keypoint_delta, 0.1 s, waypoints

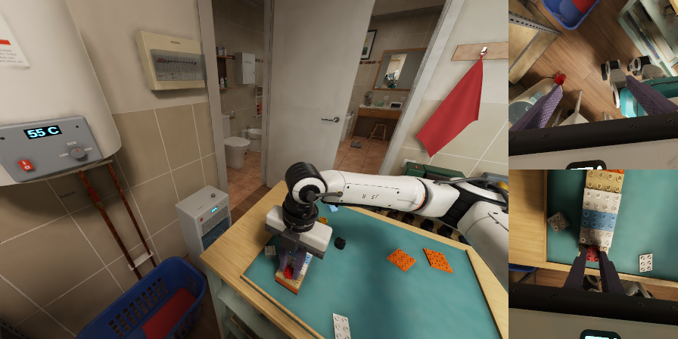R 90 426 256, 0 100 0, 82 0 -57, 24. L -330 175 -37, 0 100 0, 94 0 34, 128. Base. Head -20 29. Camera 500, 0 48 88, 100 0 0

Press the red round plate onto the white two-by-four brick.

R501506500510500494489500509 L500500500 E505500
